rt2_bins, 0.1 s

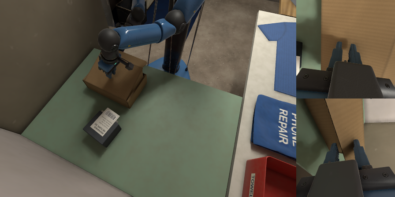R 428 -170 111, 88 -14 -45, 45 -4 89, 36. L 591 -100 141, -1 -26 -96, -100 10 -2, 18. Base. Camera 897 267 702, -41 -23 -88, -44 90 -2

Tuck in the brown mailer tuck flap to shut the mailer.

0 129 127 131 126 122 126 158 136 127 129 128 126 132 206 128 128 128
